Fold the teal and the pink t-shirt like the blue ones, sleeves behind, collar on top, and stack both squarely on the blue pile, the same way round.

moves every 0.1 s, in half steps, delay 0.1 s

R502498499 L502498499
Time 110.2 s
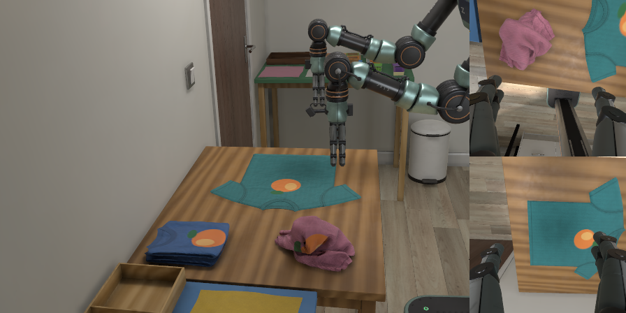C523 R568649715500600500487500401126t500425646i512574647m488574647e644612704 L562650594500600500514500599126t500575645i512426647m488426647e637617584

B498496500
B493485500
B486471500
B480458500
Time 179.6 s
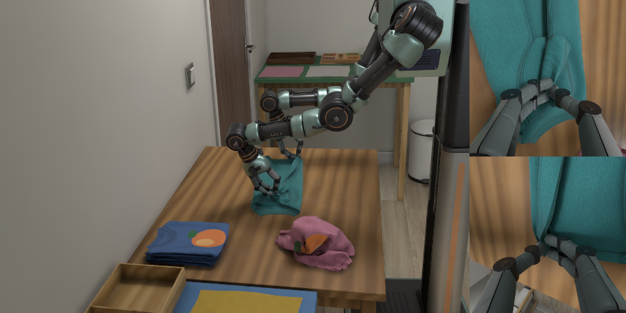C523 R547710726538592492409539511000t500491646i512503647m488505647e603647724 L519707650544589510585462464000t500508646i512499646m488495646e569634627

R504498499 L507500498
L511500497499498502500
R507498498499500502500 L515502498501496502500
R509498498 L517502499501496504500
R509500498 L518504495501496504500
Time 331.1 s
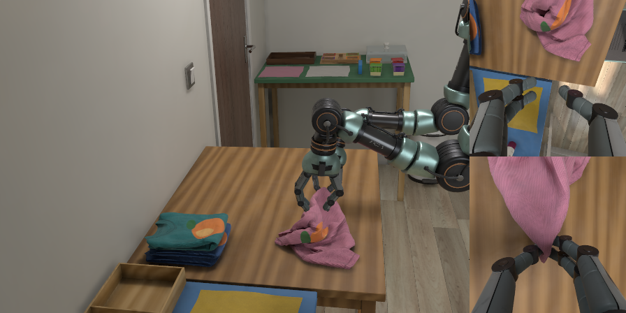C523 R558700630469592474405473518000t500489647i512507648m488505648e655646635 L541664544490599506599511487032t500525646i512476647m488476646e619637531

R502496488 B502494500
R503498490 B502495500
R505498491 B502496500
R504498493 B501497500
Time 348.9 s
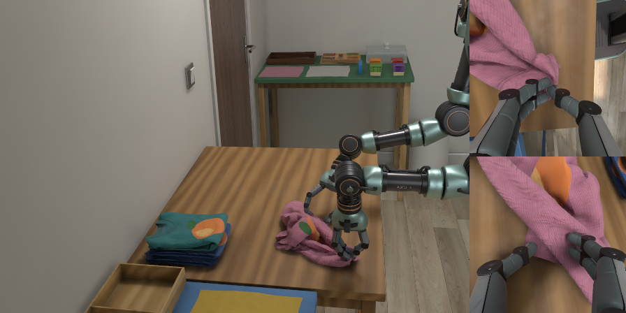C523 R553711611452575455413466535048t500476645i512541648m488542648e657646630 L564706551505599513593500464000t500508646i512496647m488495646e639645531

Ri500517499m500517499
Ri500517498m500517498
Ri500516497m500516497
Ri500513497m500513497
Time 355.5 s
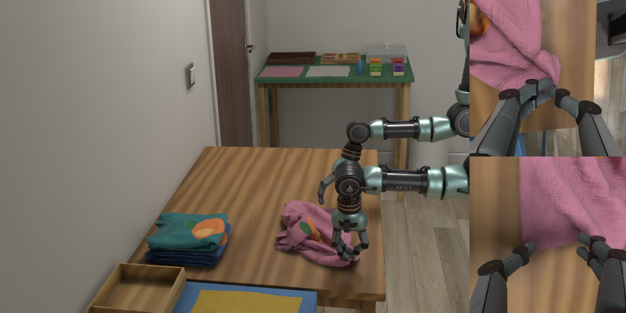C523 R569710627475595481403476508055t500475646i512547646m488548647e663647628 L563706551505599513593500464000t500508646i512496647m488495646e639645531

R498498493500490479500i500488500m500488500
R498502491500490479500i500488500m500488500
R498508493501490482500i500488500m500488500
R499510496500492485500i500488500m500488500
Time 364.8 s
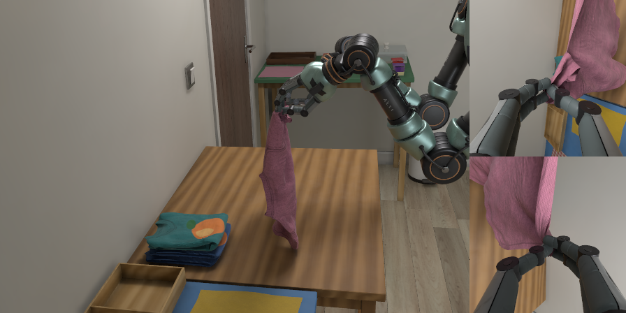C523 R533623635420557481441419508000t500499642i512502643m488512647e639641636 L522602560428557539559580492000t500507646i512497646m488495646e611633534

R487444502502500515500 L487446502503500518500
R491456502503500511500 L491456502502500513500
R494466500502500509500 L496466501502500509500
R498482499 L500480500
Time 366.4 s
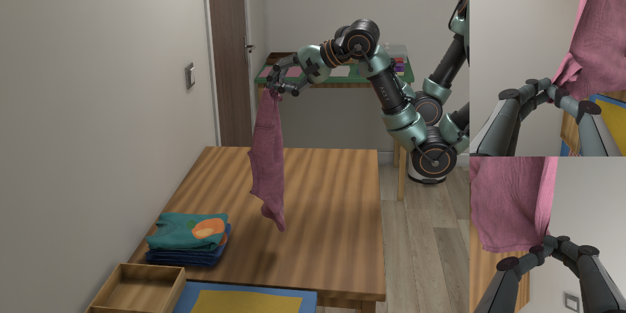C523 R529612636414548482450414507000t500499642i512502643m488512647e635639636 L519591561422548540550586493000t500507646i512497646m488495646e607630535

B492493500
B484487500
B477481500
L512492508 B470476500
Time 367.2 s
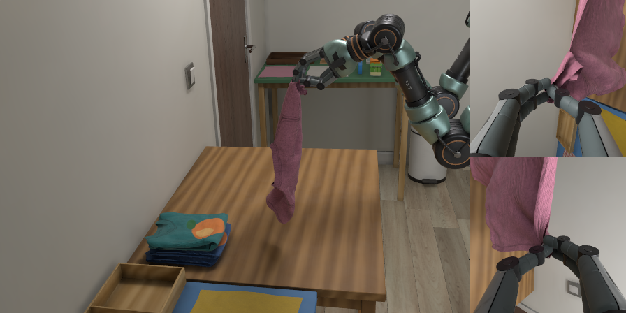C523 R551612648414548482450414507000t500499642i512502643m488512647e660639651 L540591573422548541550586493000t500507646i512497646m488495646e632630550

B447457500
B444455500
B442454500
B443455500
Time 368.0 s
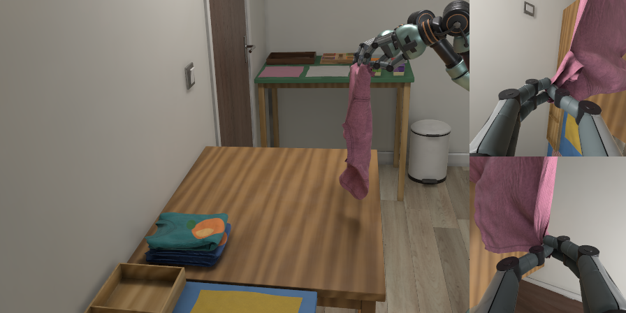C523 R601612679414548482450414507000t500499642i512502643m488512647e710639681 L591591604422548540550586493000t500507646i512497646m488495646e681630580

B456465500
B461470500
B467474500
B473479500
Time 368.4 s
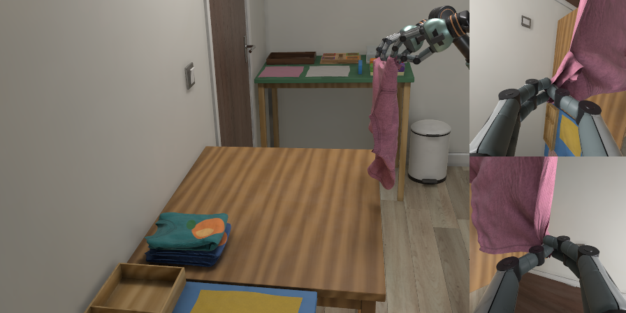C523 R621612691414548482450414507000t500499642i512502643m488512647e728639692 L611591616422548540550586493000t500507646i512497646m488495646e700630591

B481485500
B488490500
hold
hold
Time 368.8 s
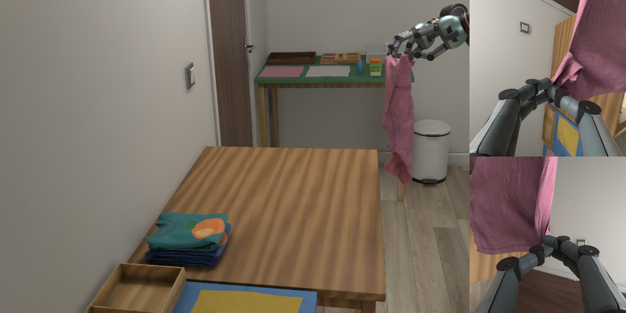C523 R629611696414548482450413507000t500499642i512502643m488512647e734639696 L619590621422548540550587493000t500507646i512497646m488495646e706630595

hold
hold
hold
hold
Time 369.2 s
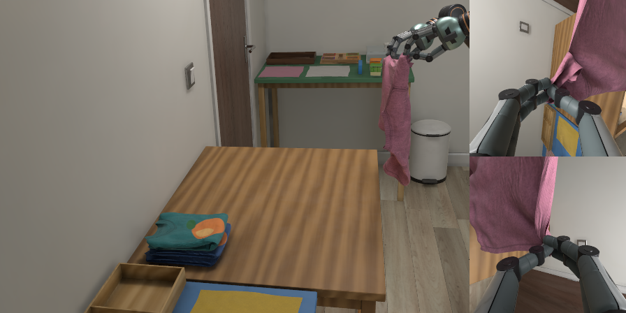C523 R627612695414548482450414507000t500499642i512502643m488512647e734639696 L617591620422548540550586493000t500507646i512497646m488495646e706630594

hold
hold
hold
hold
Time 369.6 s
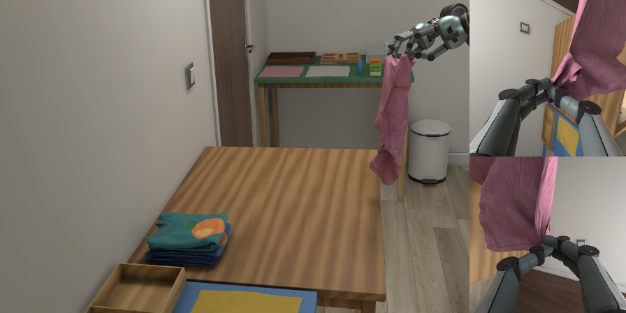C523 R629612695414548482450414507000t500499642i512502643m488512647e734639696 L618591620422548540550586493000t500507646i512497646m488495646e706630594

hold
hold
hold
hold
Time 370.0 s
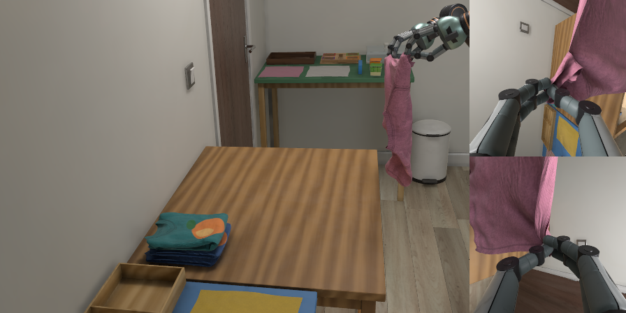C523 R628612695414548482450414507000t500499642i512502643m488512647e734639696 L618591620422548540550586493000t500507646i512497646m488495646e706630594

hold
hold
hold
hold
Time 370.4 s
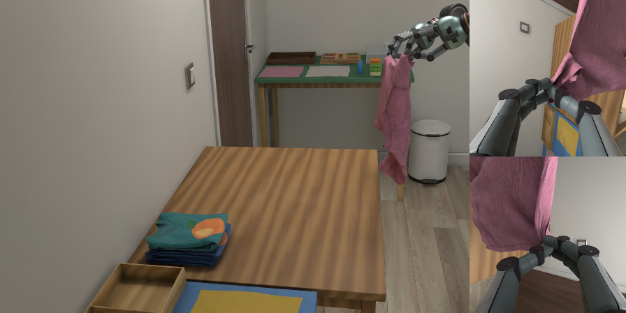C523 R628612695414548482450414507000t500499642i512502643m488512647e734639696 L618591620422548540550586493000t500507646i512497646m488495646e706630594

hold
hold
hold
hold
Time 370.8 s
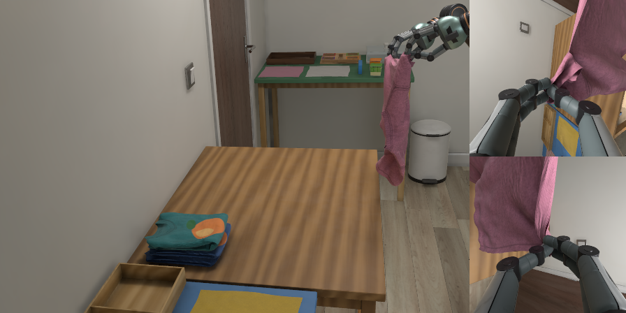C523 R628612695414548482450414507000t500499642i512502643m488512647e734639696 L618591620422548540550586493000t500507646i512497646m488495646e706630594

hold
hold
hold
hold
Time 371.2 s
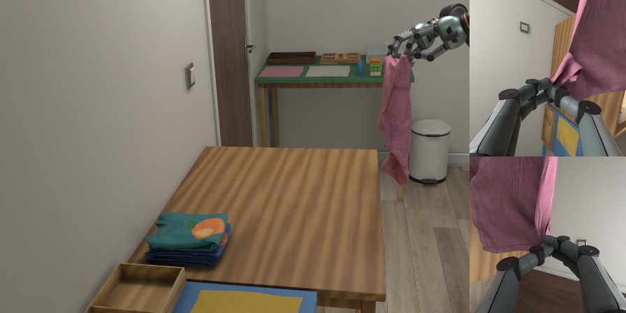C523 R628612695414548482450414507000t500499642i512502643m488512647e734639696 L618591620422548540550586493000t500507646i512497646m488495646e706630594

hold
R507508498 L507510498
R509520498501500498500 L509522497501500498500
R511532497 L512536493
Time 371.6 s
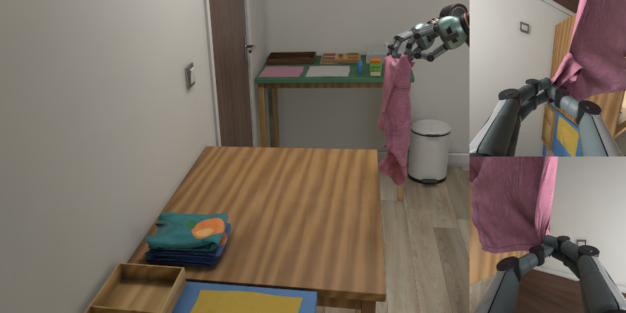C523 R629613695414548482450414507000t500499642i512502643m488512647e736640695 L618593620422548540550586493000t500507646i512497646m488495646e708631594

R514538496499500498500 L514542494499500498500
R514548496499500496500 L514556494499500496500
R513552498499500496500 L514560496499500496500
R509560498500502494500 L510566495500500494500
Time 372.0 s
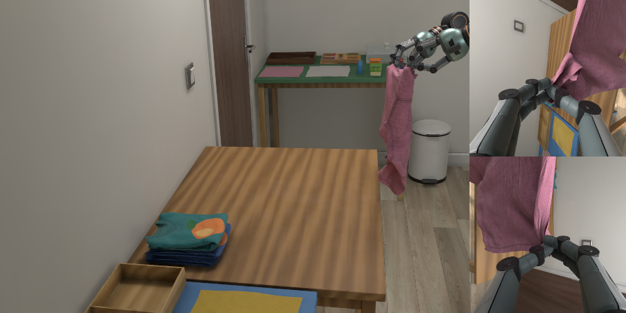C523 R631622694416550482448415507000t500499642i512502643m488512647e742643694 L621603619424550540552585493000t500507646i512497646m488495646e715637592

R504556499500502494500 L505562497500500494500
R502558499500500494500 L502564499498500493500
R502560501498500493500 L501566498498500493500
R501556502498500493500 L501562498498500493500
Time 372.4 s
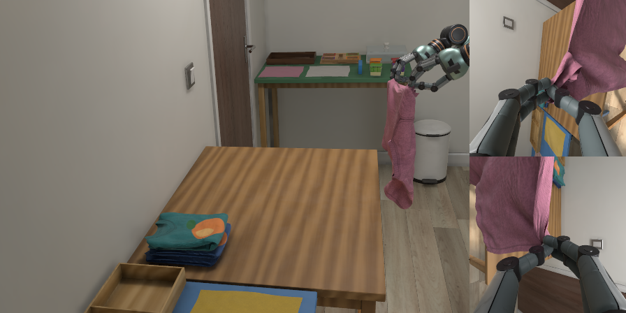C523 R632635694418554482444418507000t500499642i512502643m488512647e747644693 L621616618426554540556582492000t500507646i512497646m488495646e722640590

R501556502498500491500 L501564498498500491500t500476486
R500558500500500492500 L502564499498500491500
R500558500500500494500 L500562500500498494500
R500560500498500493500 L500564500500500494500
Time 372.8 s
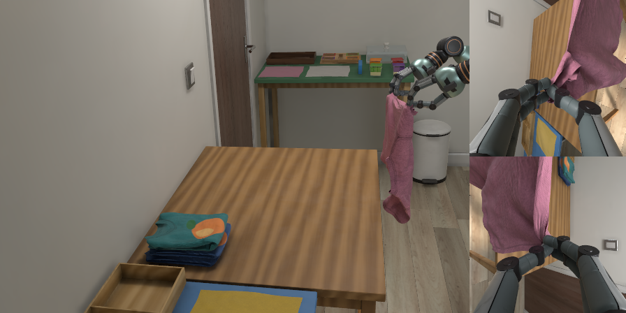C523 R631647694421559481439421508000t500499642i512502643m488512647e750645694 L621630618429559539561579491000t500507646i512497646m488495646e728643588

R499558502498500493500 L500562500498500493500
R496558501500500492500 L498564499498500493500
R494560500500500492500 L493562502500500494500
R489558501500500494500 L489562501500500494500
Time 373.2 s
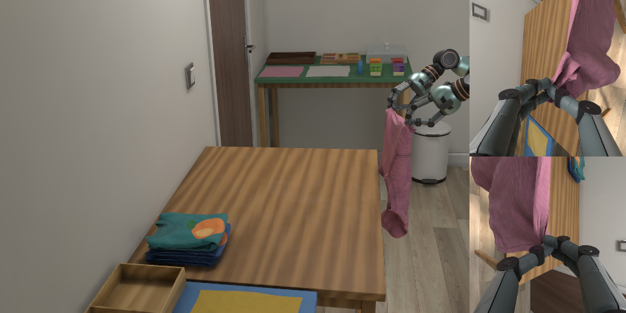C523 R630660695425563481435425509000t500499642i512502643m488512647e750645695 L620644618432563539565576491000t500507646i512497646m488495646e731644587

R489560503498500493500 L487562500498500493500
R487554502498500493500 L489556501498500493500
R489548503 L489550503500500494500
R491538503501500496500 L491540502
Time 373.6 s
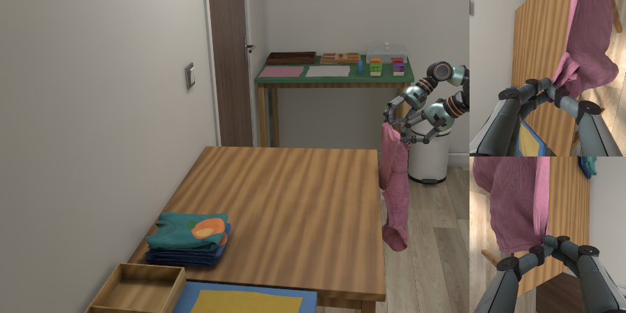C523 R627673695428566480431428509000t500499642i512502643m488512647e748645696 L617657619436566538569572490000t500507646i512497647m488495646e730644587

R493528502 L494528500499500498500
R498514501 L498514499
hold
hold
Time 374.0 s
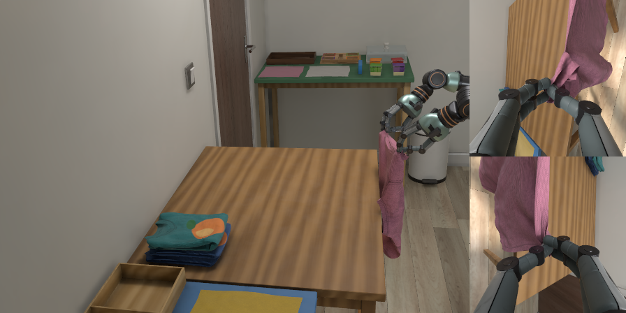C523 R626678695429567480430429509000t500499642i512502643m488512647e747644696 L616663619437568538570571490000t500507646i512497647m488495646e729643587

hold
hold
hold
R501498498498500499500
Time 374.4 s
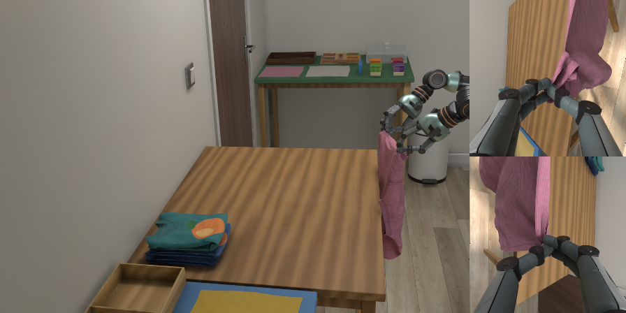C523 R626678695429567480430429509000t500499642i512502643m488512647e747644697 L616663619437568538570571490000t500507646i512497647m488495646e729643587

hold
R502498501500500500500
hold
hold
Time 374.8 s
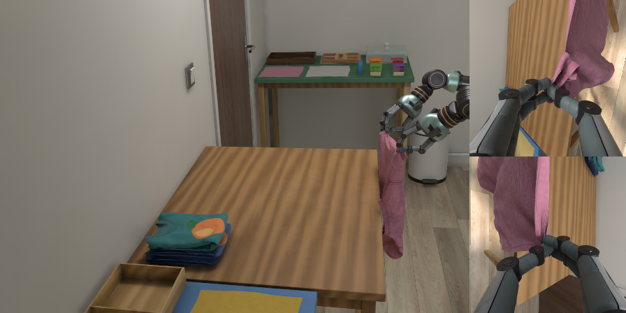C523 R626678695429568480430429509000t500499642i512502643m488512647e746644697 L616663619437568538570571490000t500507646i512497647m488495646e729643587

hold
hold
hold
hold
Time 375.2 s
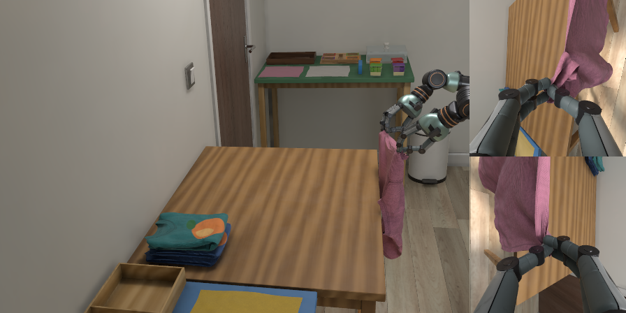C523 R626678695429568480430429509000t500499642i512502643m488512647e746644697 L616663619437568538570571490000t500507646i512497647m488495646e729643587

hold
hold
hold
hold
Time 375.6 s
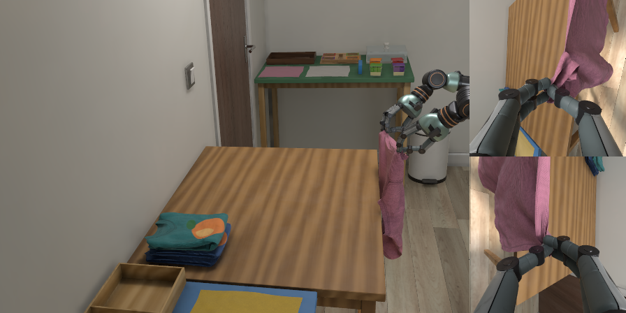C523 R626678695429568480430429509000t500499642i512502643m488512647e746644697 L616663619437568538570571490000t500507646i512497647m488495646e729643587

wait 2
B501500500
B509496500
B523491499
B537485499
B545481499
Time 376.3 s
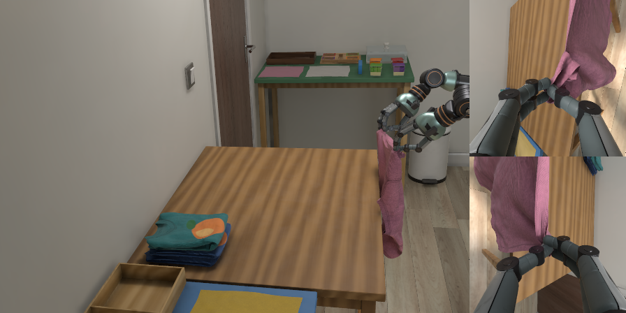C523 R620677699428567481431429509000t500499642i512502643m488512647e739644701 L610662622436567538569571490000t500507646i512497647m488495646e721643591

B545481499
B538484499
B523491499
B511496500
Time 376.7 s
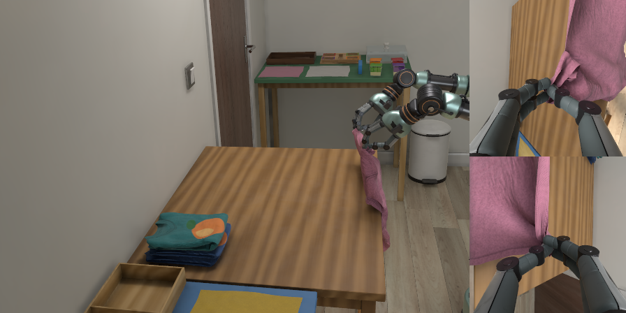C523 R602680710429568480430430510000t500499642i512502643m488512647e725644710 L591664634438568538570570489000t500507646i512497647m488495646e707643600

B513498500
L511494493502500501500 B525497500
L491504502 B537495500
B539494500
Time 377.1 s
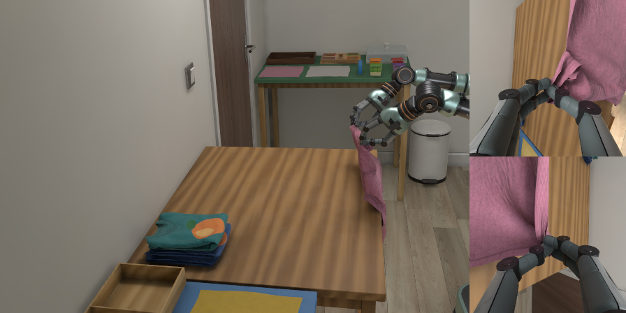C523 R597677710428567481431428509000t500499642i512502643m488512647e715644712 L587661634437567539569571490000t500507646i512497646m488495646e698643602

B533494500
B518497500
hold
hold
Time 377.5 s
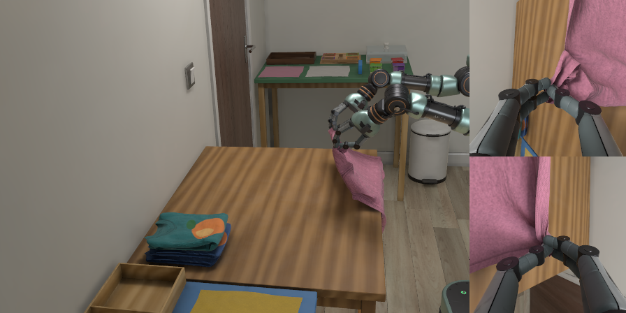C523 R583680715430568480429430510000t500499642i512502643m488512647e707644715 L573664639438568538571570490000t500507646i512497647m488495646e689643605

hold
hold
hold
hold
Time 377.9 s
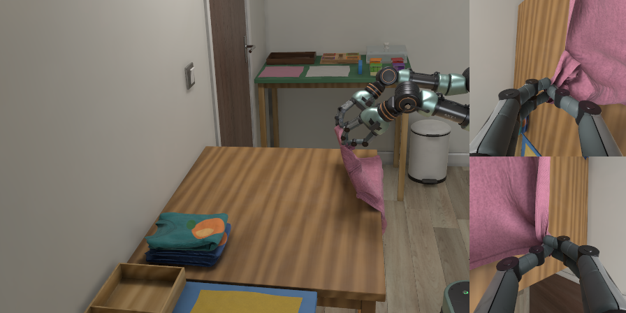C523 R587678714429567480430429510000t500499642i512502643m488512647e707644715 L577662637437568538570571490000t500507646i512497647m488495646e690643605

hold
hold
hold
hold
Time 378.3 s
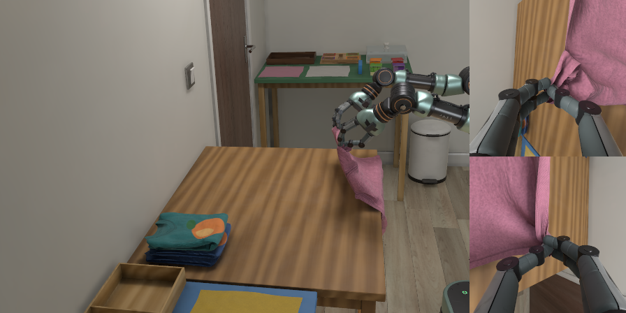C523 R587678714429567480430429510000t500499642i512502643m488512647e708644715 L577662638437568538570571490000t500507646i512497647m488495646e690643605

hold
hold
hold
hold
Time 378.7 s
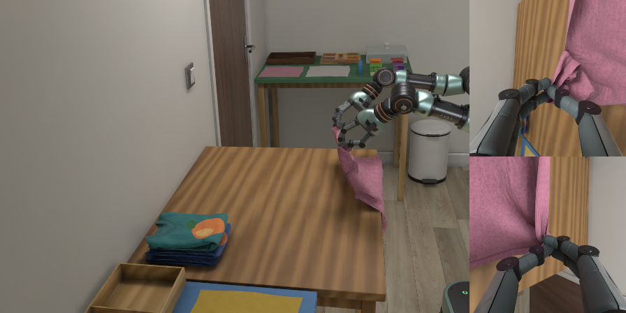C523 R586678714429568480430429510000t500499642i512502643m488512647e707644715 L576663638437568538570571490000t500507646i512497647m488495646e689643605

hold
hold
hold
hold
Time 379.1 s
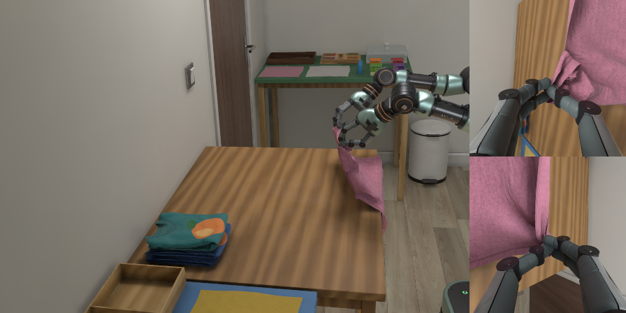C523 R587678714429568480430429510000t500499642i512502643m488512647e707644715 L576662638437568538570571490000t500507646i512497647m488495646e690643605

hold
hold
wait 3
B503500500
B510500500
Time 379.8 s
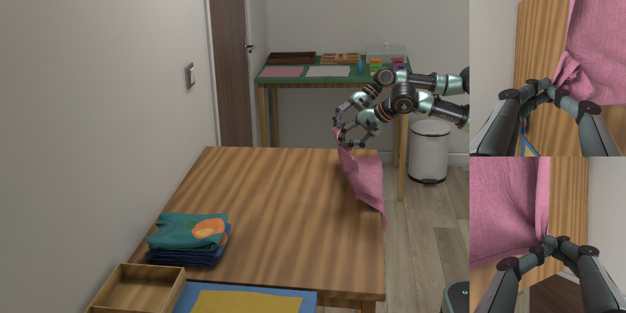C523 R587678714429567480430429510000t500499642i512502643m488512647e707644715 L576662638437568538570571490000t500507646i512497647m488495646e689643605

B522500500
B534500500
B544500501
B552500501
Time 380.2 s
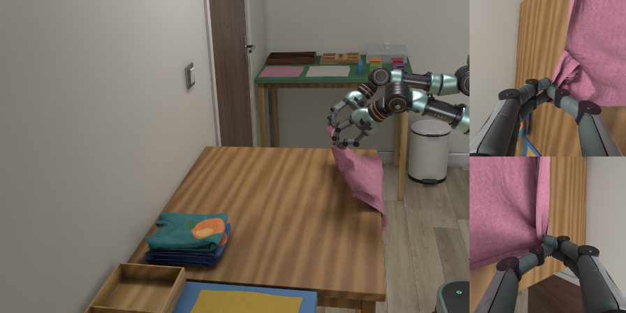C523 R578677715429567480430429510000t500499642i512502643m488512647e694644717 L567662639437567538570571490000t500507646i512497647m488495646e677643606

B558500501
B561501500
B559501500
B556500500
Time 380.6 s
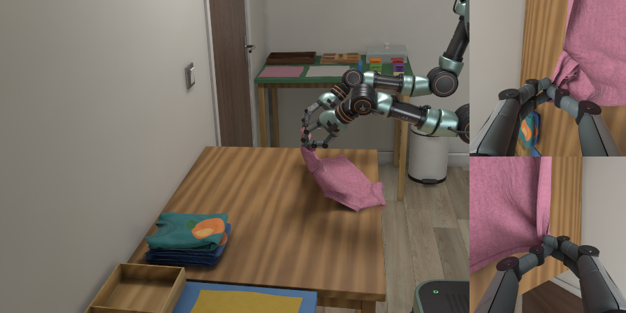C523 R555678718429568480430429509000t500499642i512502643m488512647e676644719 L545663642437568538570571490000t500507646i512497647m488495646e658643609

B551500501
B543500501
B532500500
B521500500
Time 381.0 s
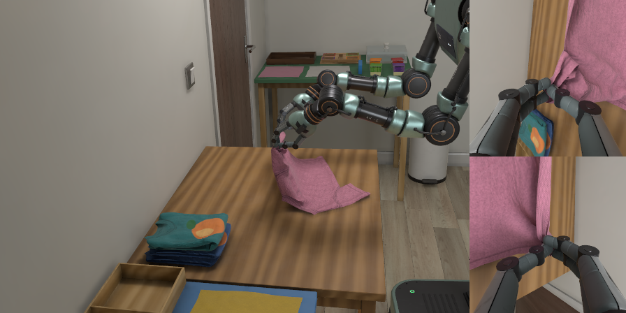C523 R534679720429568480430429509000t500499642i512502643m488512647e655644722 L524663644437568538570571490000t500507646i512497647m488495646e638643611

hold
hold
hold
hold
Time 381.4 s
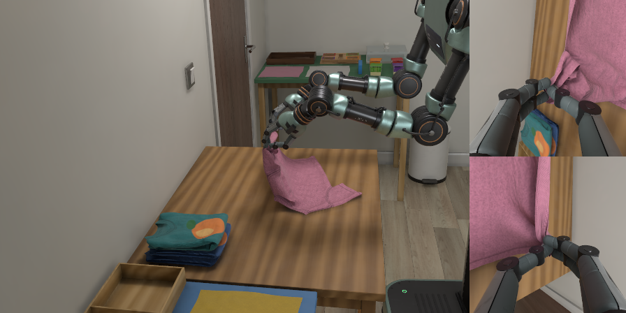C523 R529678721429567480430429509000t500499642i512502643m488512647e650644722 L519662645437568538570571490000t500507646i512497647m488495646e633644612

hold
hold
hold
hold
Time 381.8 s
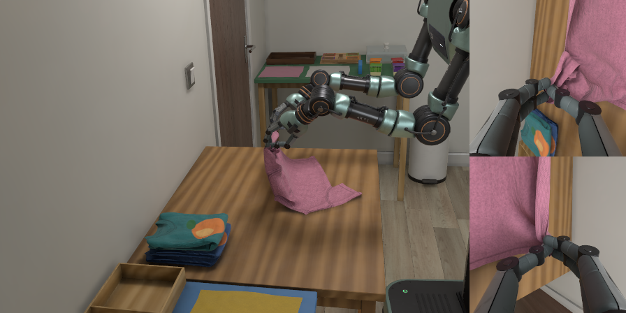C523 R529678721429568480430429509000t500499642i512502643m488512647e650644722 L519663645437568538570571490000t500507646i512497647m488495646e632643612

hold
hold
hold
hold
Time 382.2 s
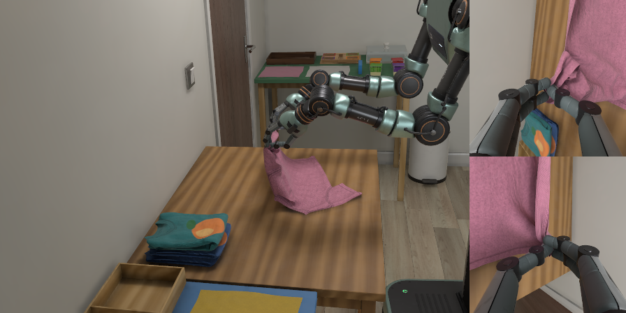C523 R529678721429567480430429509000t500499642i512502643m488512647e650644722 L519662645437568538570571490000t500507646i512497647m488495646e632643612

hold
hold
hold
hold
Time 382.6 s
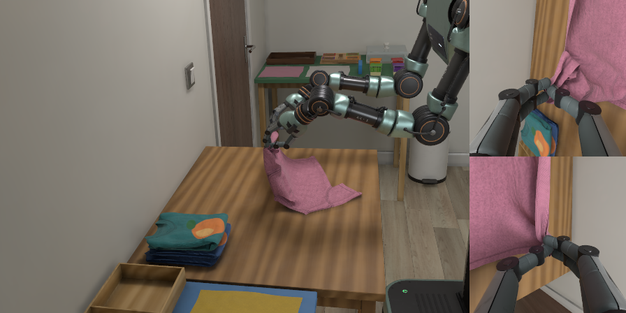C523 R529678721429567480430429509000t500499642i512502643m488512647e650644722 L519662645437568538570571490000t500507646i512497647m488495646e632643612

hold
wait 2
R504498499 L504498499 B501500500
R509498498 L509498498 B503500500
R515498498 L515498498 B506500500
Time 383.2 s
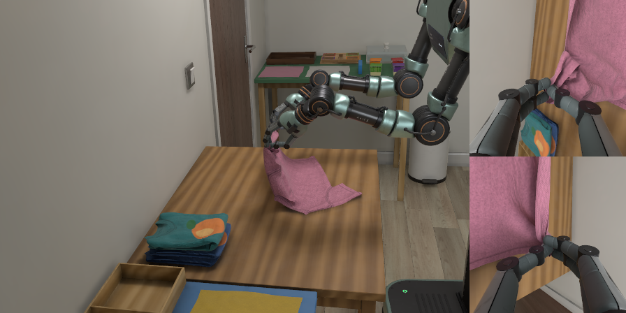C523 R530678721429567480430429509000t500499642i512502643m488512647e650644722 L519662645437568538570571490000t500507646i512497646m488495646e632644612

R517498499 L517498499 B508500500
R521500498 L520498498 B510501500
R523500499 L524498497 B511501500
R528498496 L528498496 B513501500
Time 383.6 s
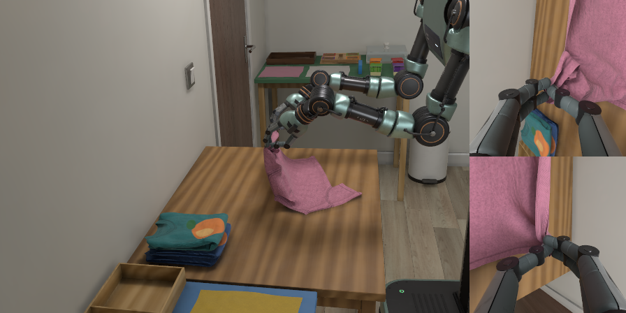C523 R529678721429567480430429509000t500499642i512502643m488512647e650645722 L519662645437568538570571490000t500507646i512497646m488495646e632644612

R531496495 L532498497 B515500500
R532498497 L532498497 B516500500
R532498499 L532498497 B516500501
R534500498 L534498498 B516501501
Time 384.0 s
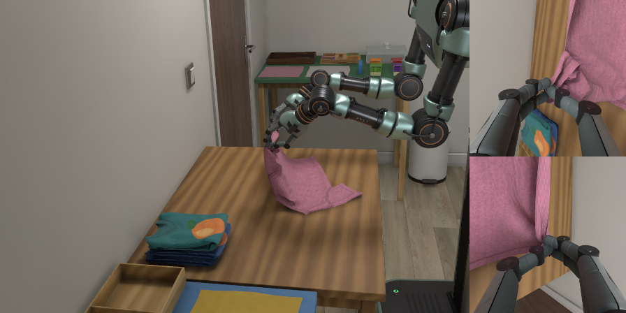C523 R529678721429568480430429509000t500499642i512502643m488512647e650647722 L519663645437568538570571490000t500507646i512497646m488495646e632646613

R535498496 L535498496 B516501500
R535498494 L535498496 B516501500
R535496496 L533498495 B515500500
R530498499 L530498497 B514500500
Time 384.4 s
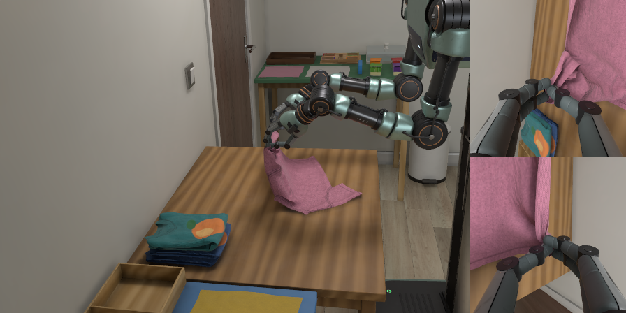C523 R530678721429567480430429509000t500499642i512502643m488512647e650647721 L519662644437567538570571491000t500507646i512497646m488495646e632647614

R527500500 L528498498 B513500500
R526498497 L525496499 B512501500
R522496496 L521498498 B510501500
R518498497 L516498496 B508501500
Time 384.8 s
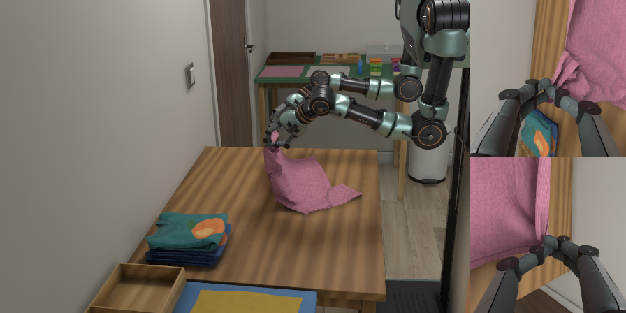C523 R529678721429568480430429509000t500499642i512502643m488512647e649648721 L519662645437568538570571490000t500507646i512497646m488495646e632647615

R513498498 L514498496 B505500500
L509498498 B503500500
hold
hold
